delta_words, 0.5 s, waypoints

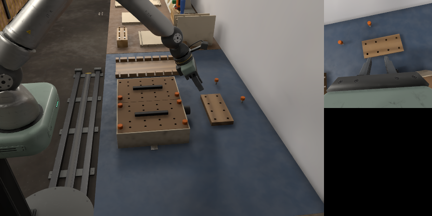R 154 586 927, 51 86 0, 1 0 -100, 37. Base. Camera 1458, 1 60 80, 100 -1 0

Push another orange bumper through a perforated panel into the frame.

R right 180 down 20 away 30 tipright 5 close 4
